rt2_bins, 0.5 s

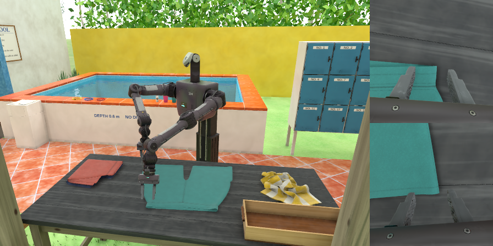R 457 -116 62, 1 0 -100, 62 -79 0, 50. L 733 248 60, 35 28 -89, 62 -79 0, 50. Base. Camera 1428 1181 898, -69 -64 -34, -68 73 -1

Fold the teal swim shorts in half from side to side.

0 127 129 118 128 128 128 139 128 129 118 128 127 128 139 128 128 128
